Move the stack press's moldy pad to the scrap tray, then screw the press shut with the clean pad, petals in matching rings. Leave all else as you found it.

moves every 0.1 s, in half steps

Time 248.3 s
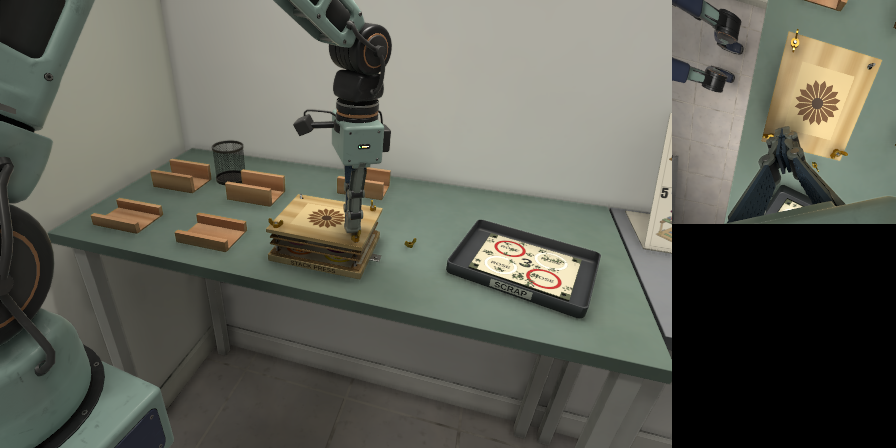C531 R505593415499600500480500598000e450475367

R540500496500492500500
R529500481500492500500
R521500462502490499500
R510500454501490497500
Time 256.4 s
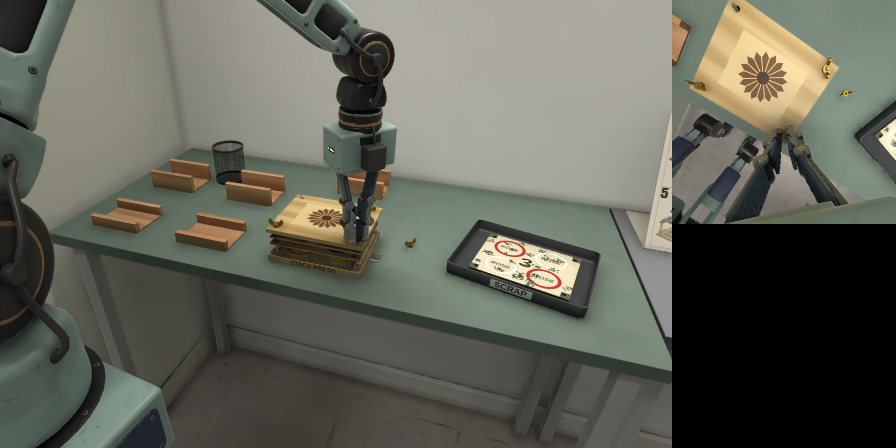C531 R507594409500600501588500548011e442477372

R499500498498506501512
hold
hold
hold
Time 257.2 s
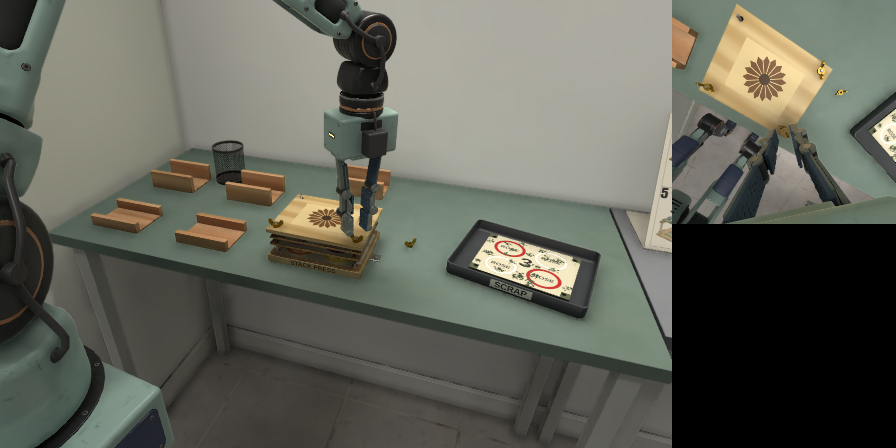C531 R507588410499600500588500548023e441476371

R524480520500472500500
R530494524500466500500
R533500525500464500500
R534502527500464500500
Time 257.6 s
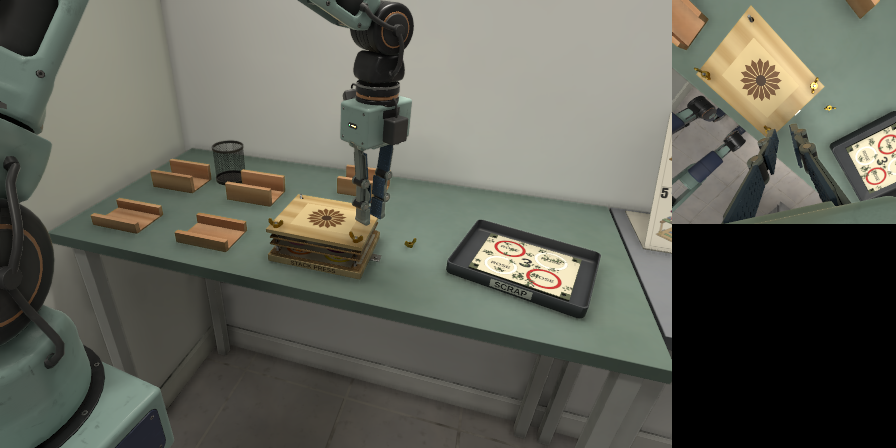C531 R514586415499600500573501569023e446478372

R532502528500464500500
R531500526500464500500
R533500525502464499500
R533500525502464499500
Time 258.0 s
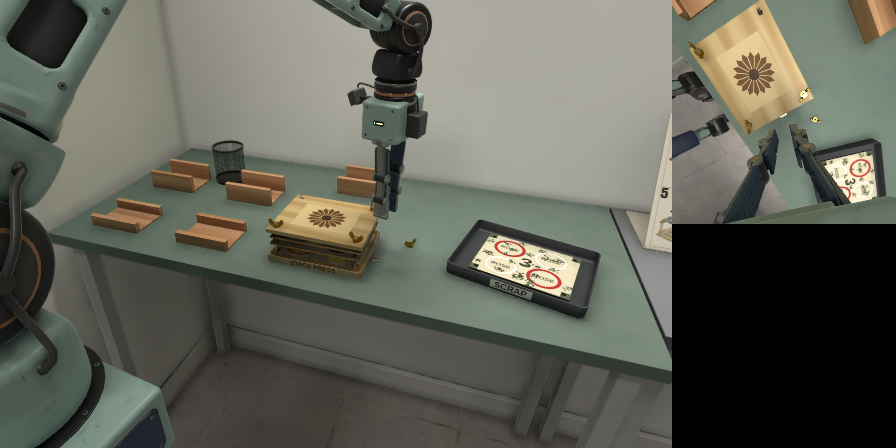C531 R520587420499600500554501584023e453483375

R531500526503464501500
R531500526500466500500
R531500526500466500500
R532500528502464499500
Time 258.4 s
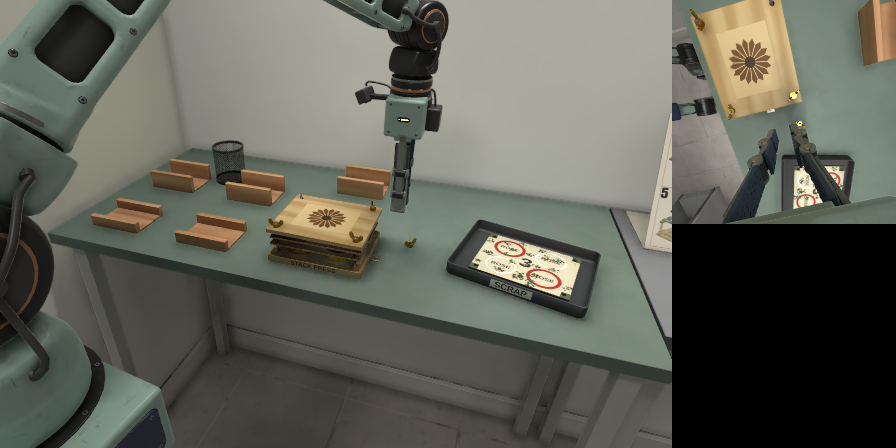C531 R527586427499600500526500597023e460488377

R533502525502464499500
R528504523500464500500
R524510520500464500500
R518518516502464499500
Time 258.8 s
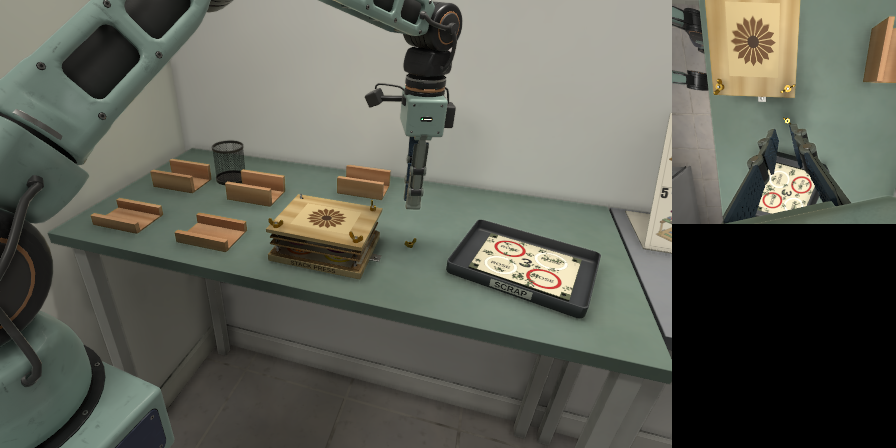C531 R533588431499600500499500600023e467495378

R513526510502464499500
R506534504500464500500
R501538502500464500500
R500540500502466499500
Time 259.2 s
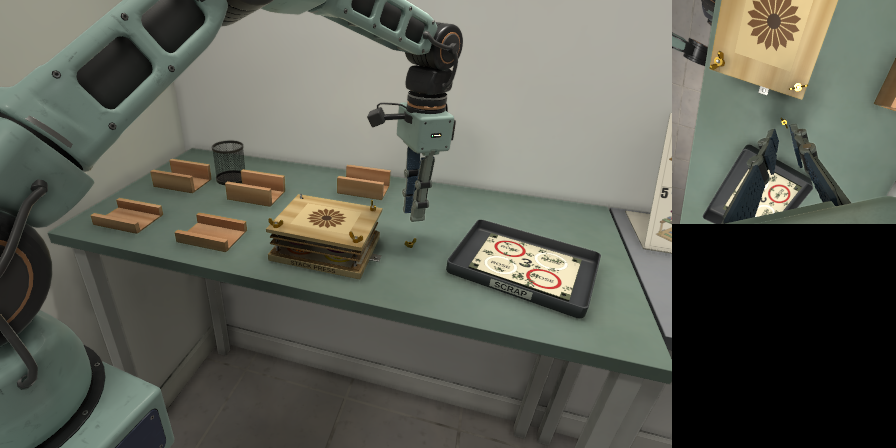C531 R534595432499600500472500596023e471498379

R500540500502466499500
R500536500500468500500
R500530500500474500500
R500520500500482500500
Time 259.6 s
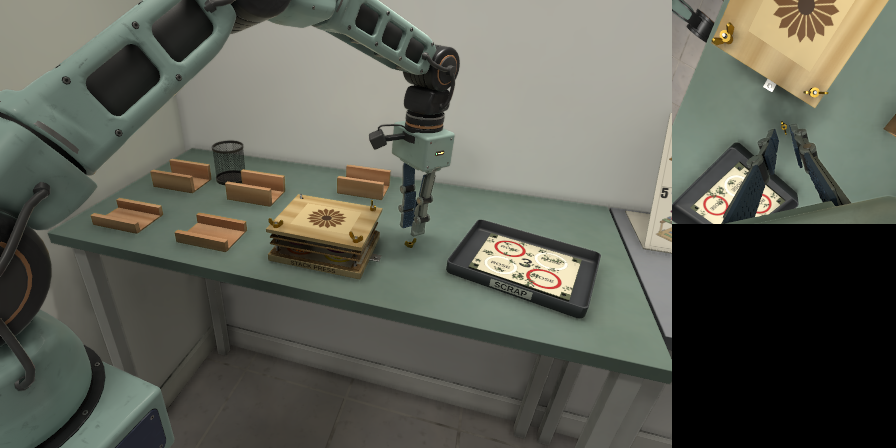C531 R534603432499600500451499587023e473501379

R500512500500490500500
hold
R500502500500498500500
R500500500
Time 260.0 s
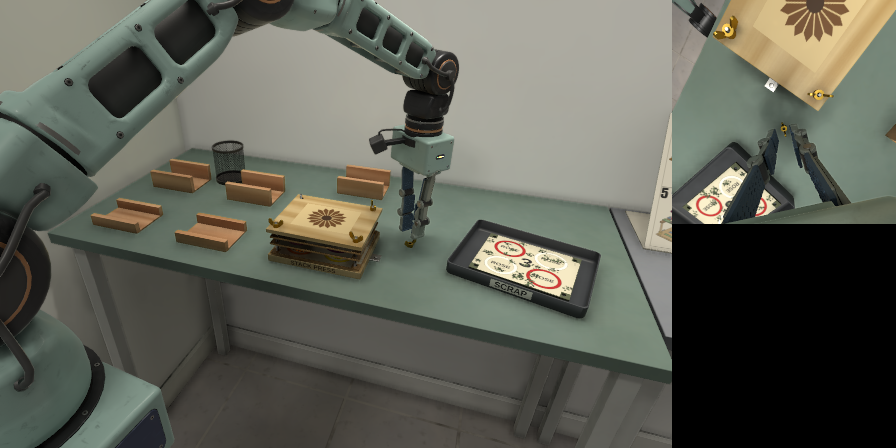C531 R534604432499600500448499586023e473501379

hold
hold
hold
R500514500
R501526502
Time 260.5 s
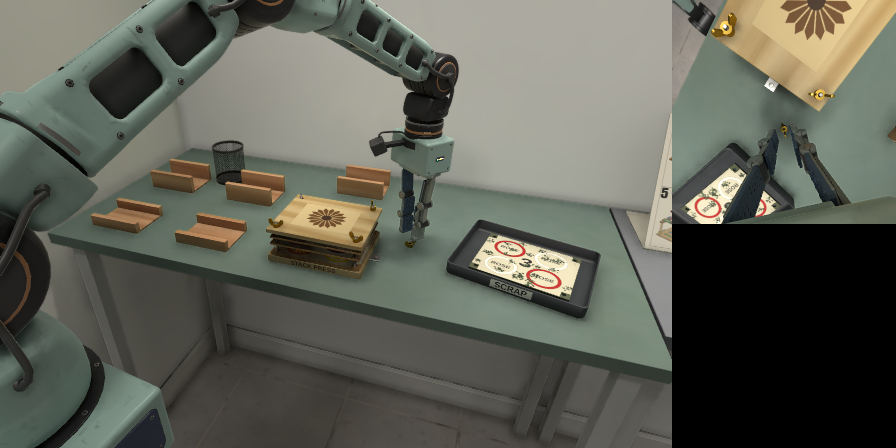C531 R534606432499600500448499586023e473502379

R501530502e498514510
R500526500
R500520500
R500514500
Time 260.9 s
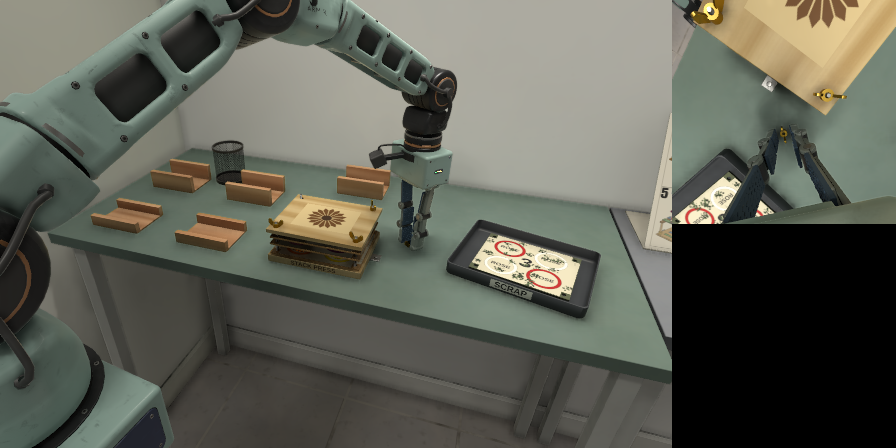C531 R535611432499600500448499586023e474505381

R500506500
hold
R500500500500500500490
R500500500500500500490
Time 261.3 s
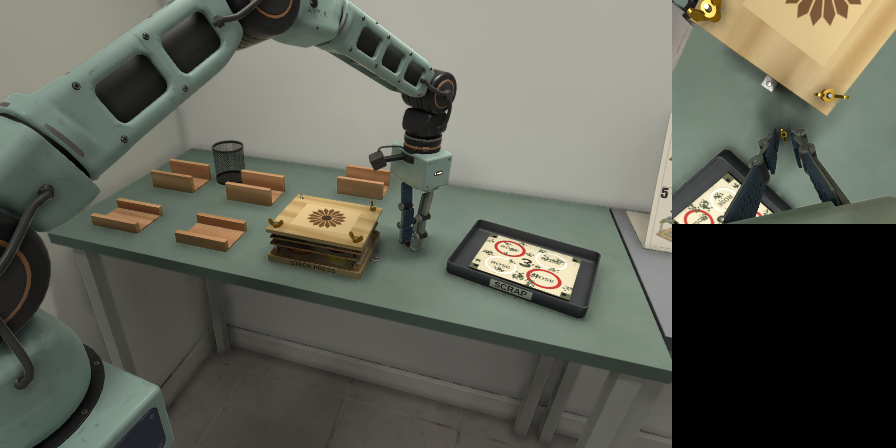C531 R535611432499600500448499586021e474505381

R500500500500500500479
hold
hold
hold
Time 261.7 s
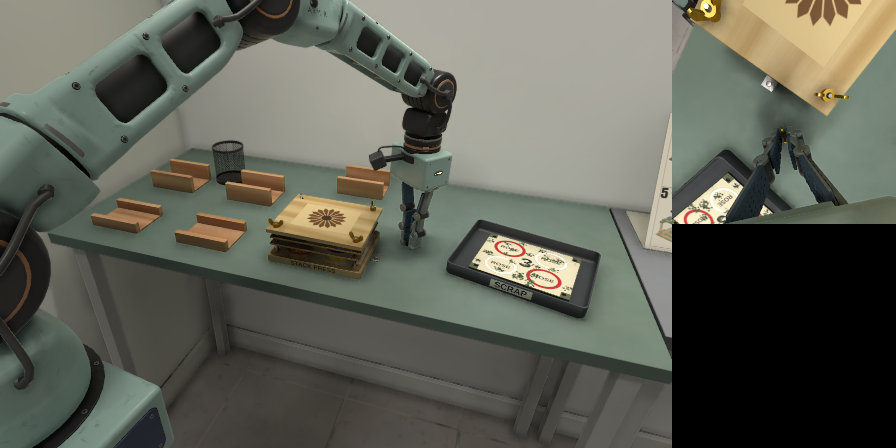C531 R535611432499600500448499586011e474505381

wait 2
R500490500
R500476500500498500500
R500452500500494500500
R500434500500492500500
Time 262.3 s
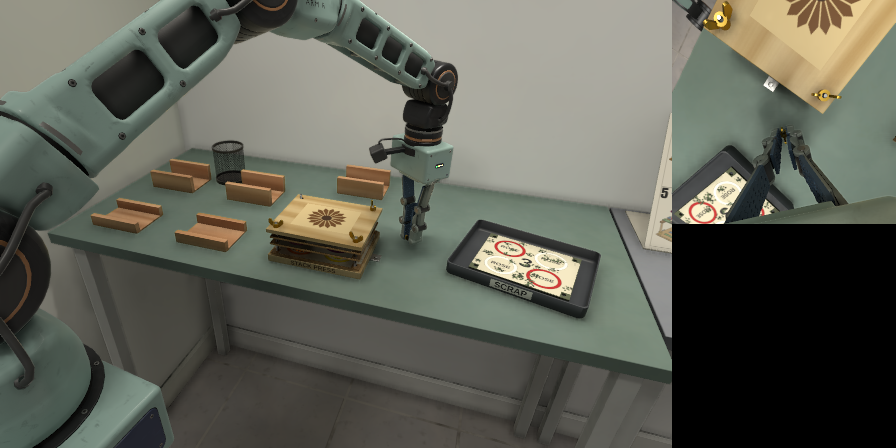C531 R535606432499600500447499585011e473502380

R495420502500490500500
R486420504500486500500
R469436509500480500500
R454456514500474500500
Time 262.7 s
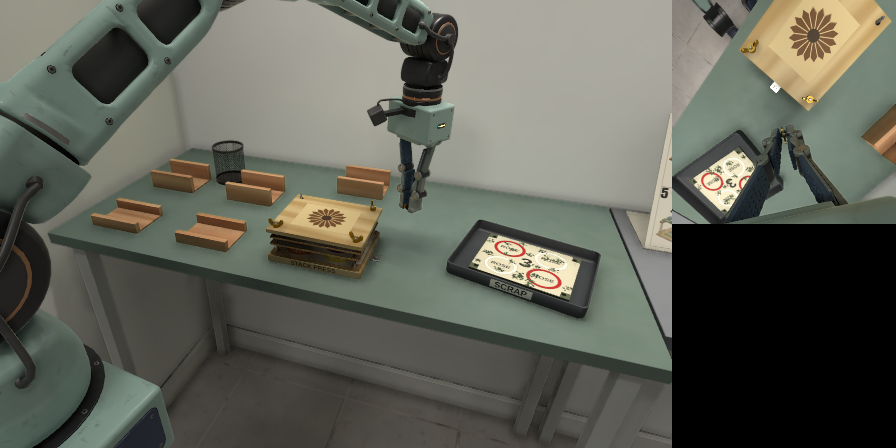C531 R531590433499600501438499578011e469494376

R439478520498470501500
R429492523498466501500
R421500524500464500500
R419500525500464500500
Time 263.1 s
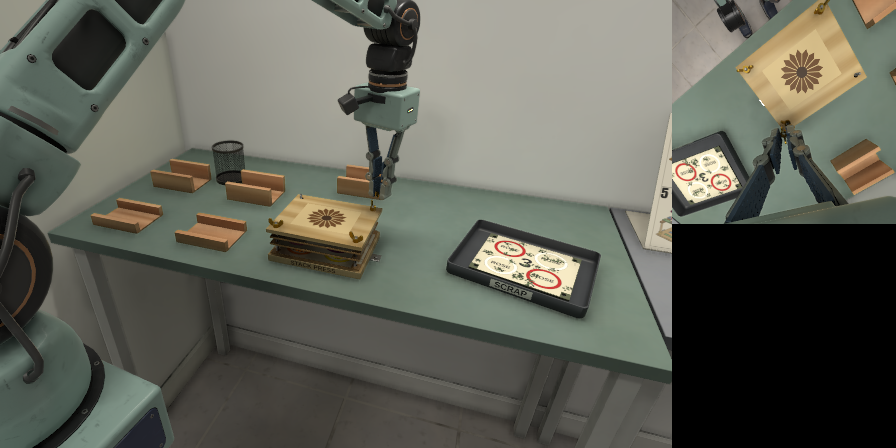C531 R516587438499600500420499560011e461488376

R419500525500464500500
R421500524499464503500
R421500524499464503500
R422498526500464500500
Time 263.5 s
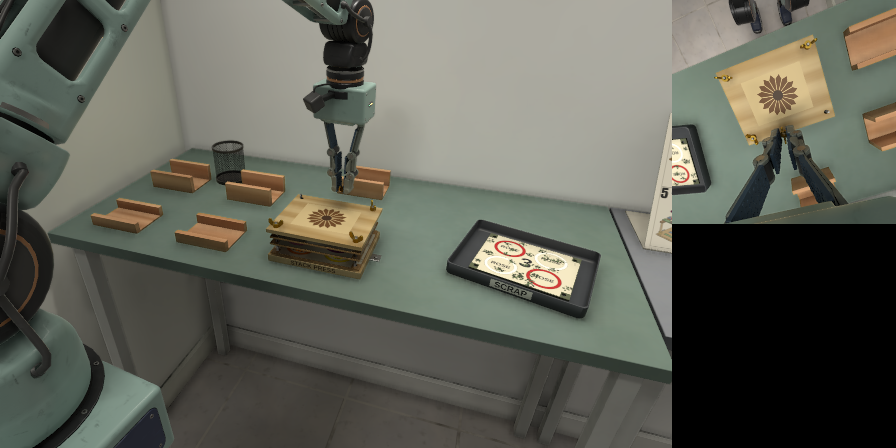C531 R501587443499600500408499539011e454484376

R421500524500466500500
R423502523500466500500
R441512520501468502500
R460522513501472502500
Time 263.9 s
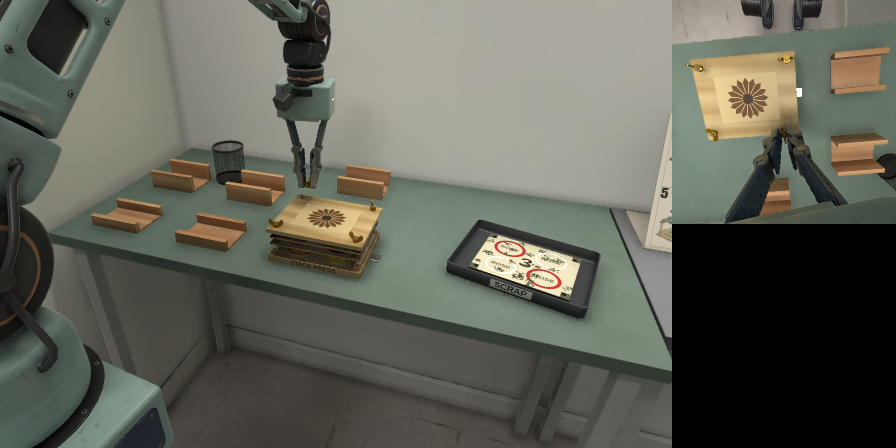C531 R484587448499600500401499514011e448482376

R480518504501482502500
R492508501
hold
hold
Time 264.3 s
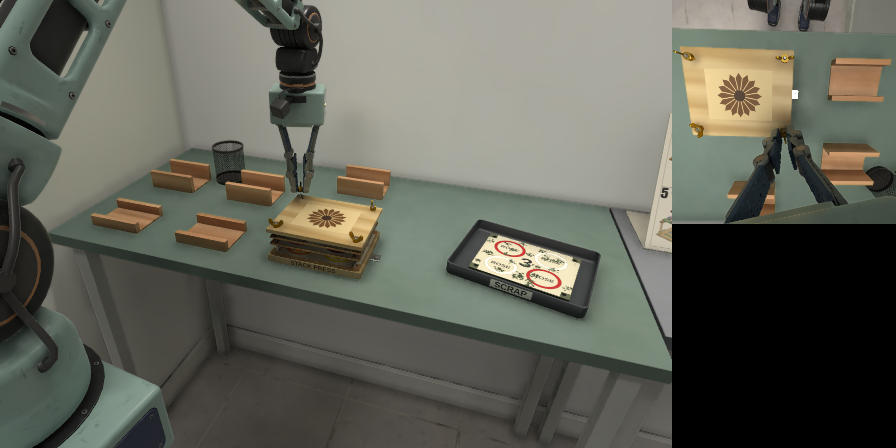C531 R480590449499600500400499503011e448482376

R502502499e491504504
R502504499e492504506
R501508502499500498500e497504503
R501510502
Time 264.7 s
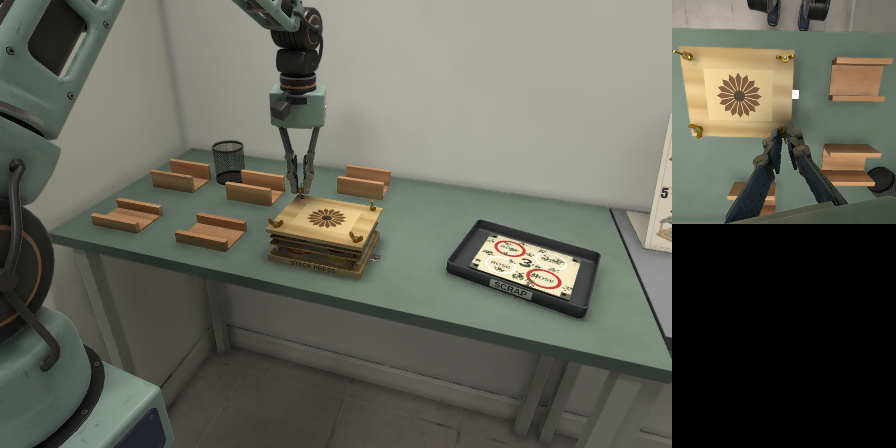C531 R480591449499600500400499503011e447483377

R500510500
R500510500
R500510500
R500506500
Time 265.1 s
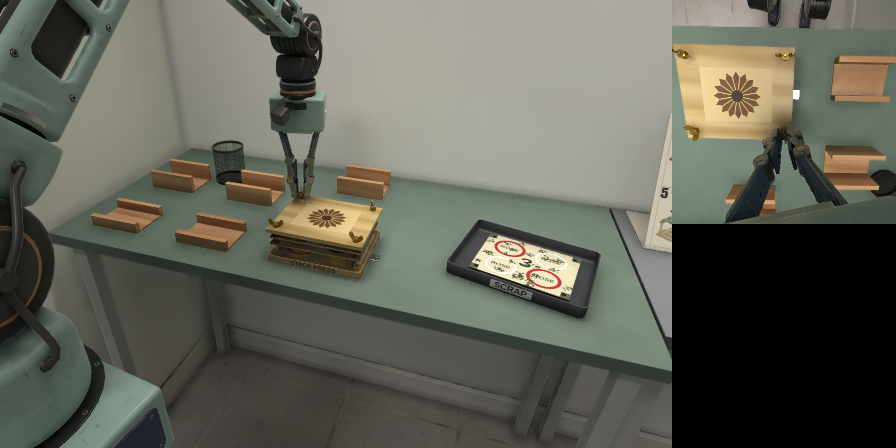C531 R480593449499600500400499503011e447484378

R500502500
hold
hold
R500502500500546500500
R500502500500594500500
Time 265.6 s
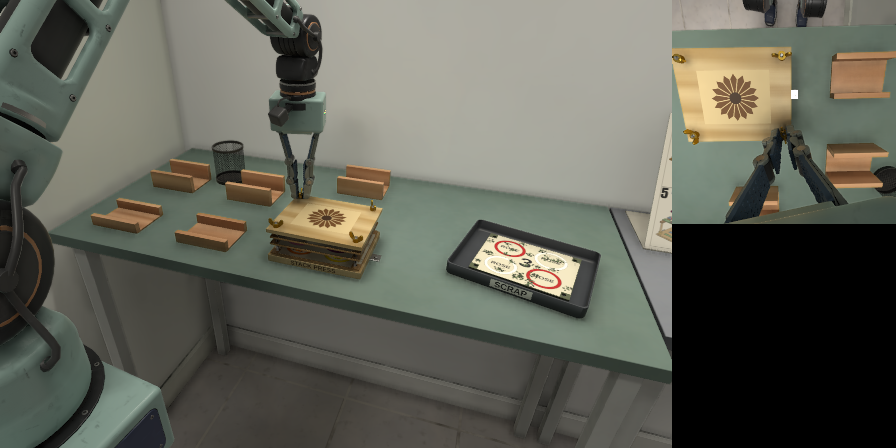C531 R480593449499600500401499517011e446484378

R500502500500610500500
R500502500500610500500
R500502500500610500500
R500502500500602500500
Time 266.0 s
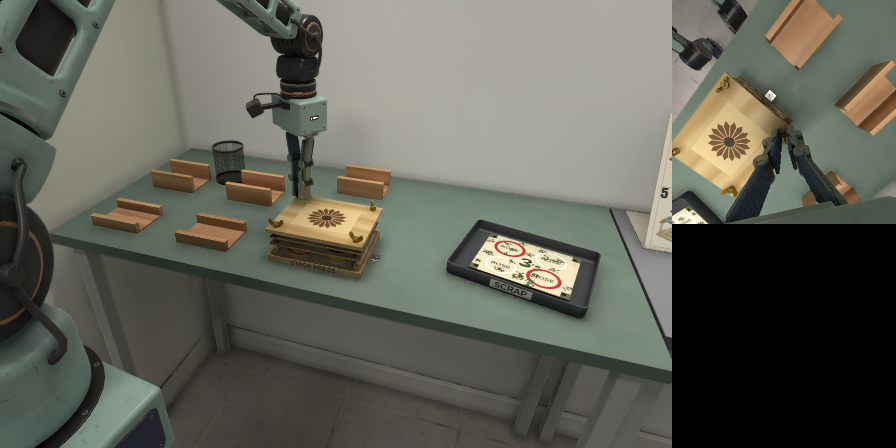C531 R481594449499600500446499584011e441485381

R498502501500564500500
hold
hold
R498502501500500500500
hold
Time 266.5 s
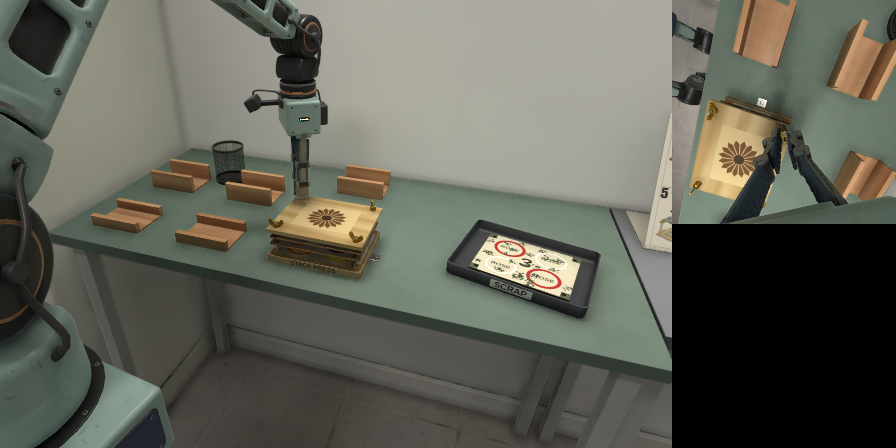C531 R481594449499600500472500596011e439486381

hold
R498502501500500500510
R498502501500500500507
hold
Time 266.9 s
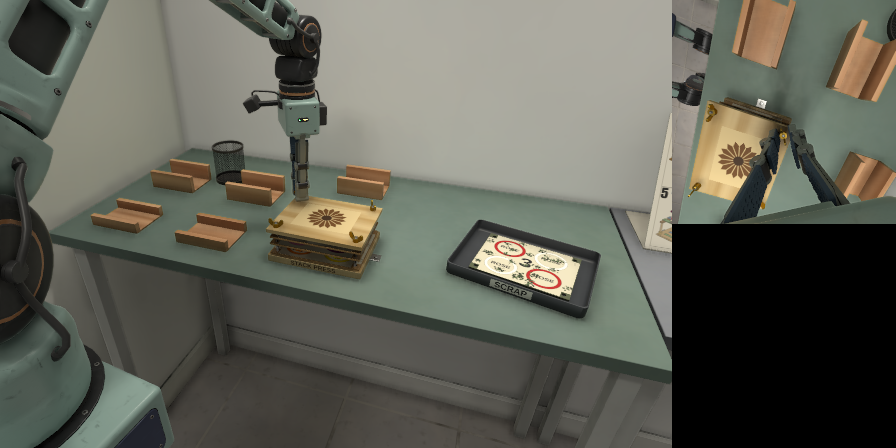C531 R480594449499600500473500596018e439486381

hold
R499500498
R488498497
R475498493
R469498490
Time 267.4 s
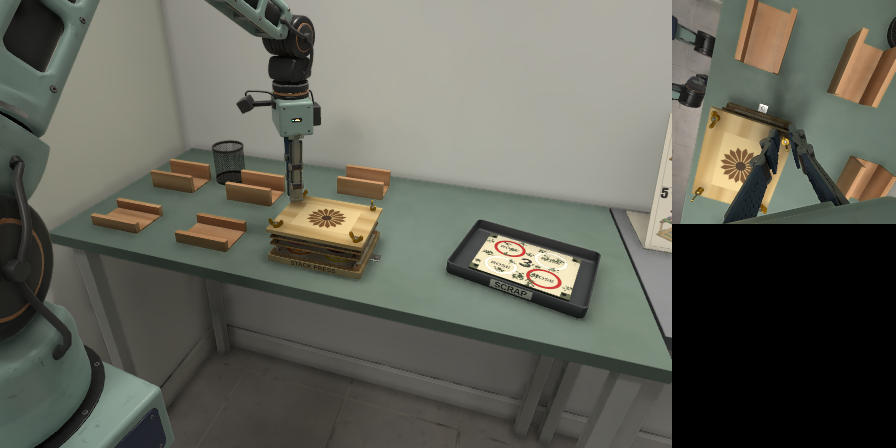C531 R477594448499600500472500596018e437485381

R472496491
R482498495
hold
R500500500
R500498500500500500482
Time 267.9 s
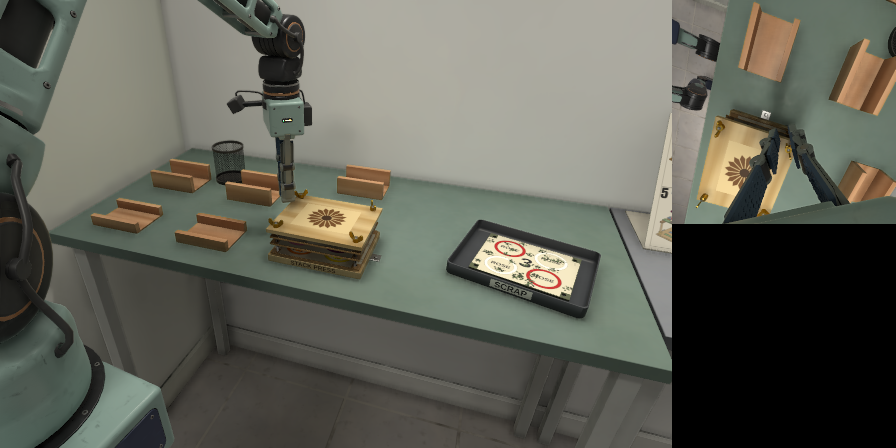C531 R474593447499600500473500596018e435483379

hold
R500500500
hold
hold
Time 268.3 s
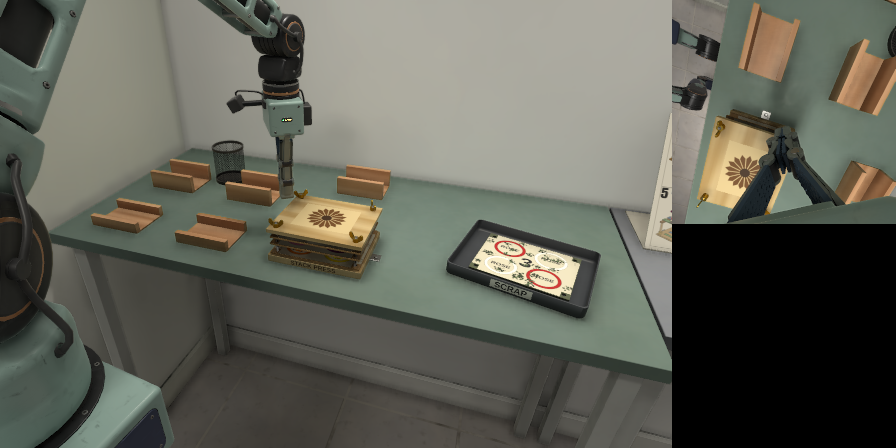C531 R473593447500600500473500596000e435483379

hold
R500500504
R495498519
R496494535
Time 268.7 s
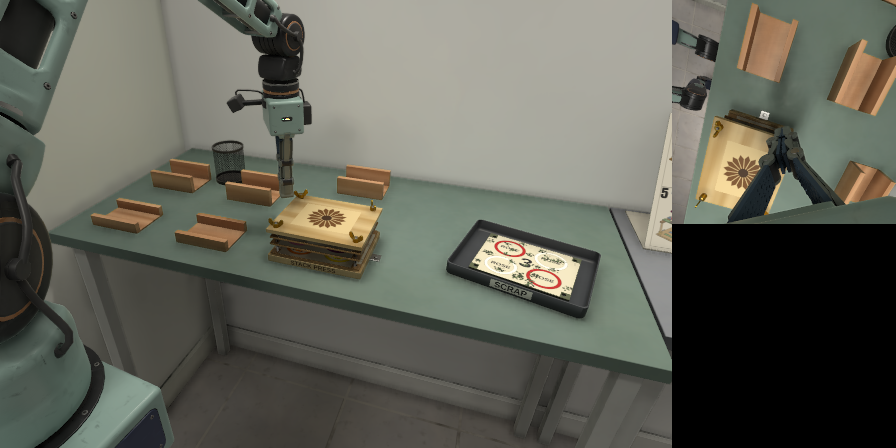C531 R473593447500600500473500596000e435484380

R521496537500498500500
R550500528500496500500
R559502511500494500500
R550500495501494502500
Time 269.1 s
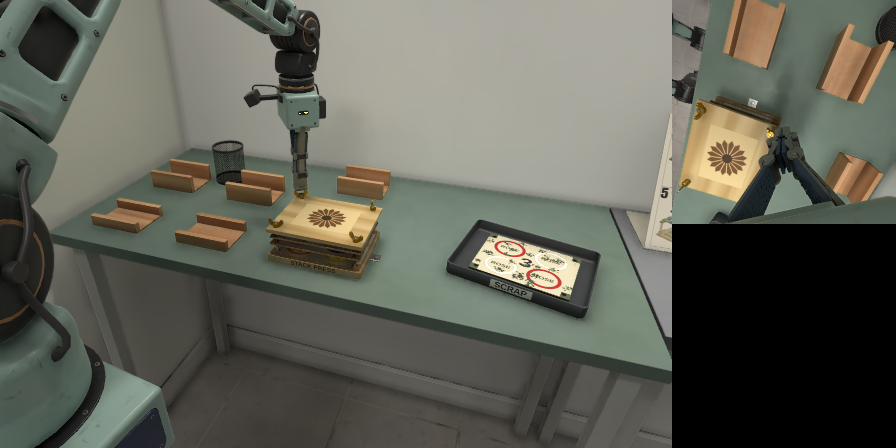C531 R481593454500600500470500595000e440490384

R534500474501494502500
R519500459
R507500456501496497500
R494500466501494497500e483474481
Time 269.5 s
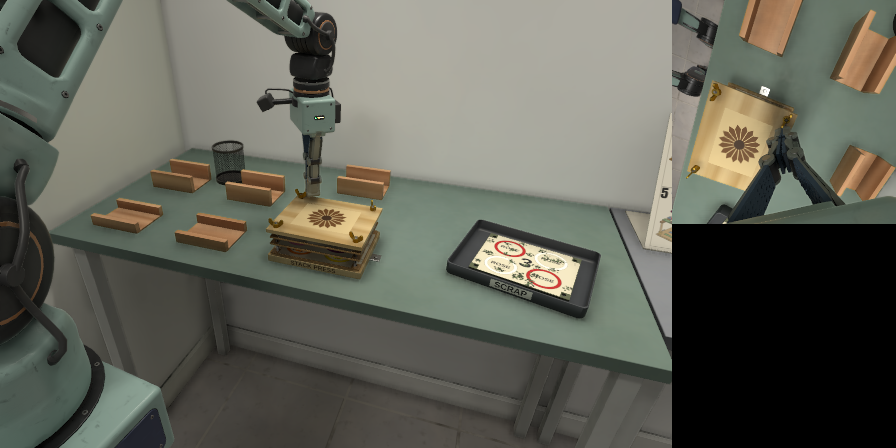C531 R486593447499600501467499594000e442486380

R473500473500494500500e476478486
R458500479498496501500
R457500491498496501500
R464500507500496500500
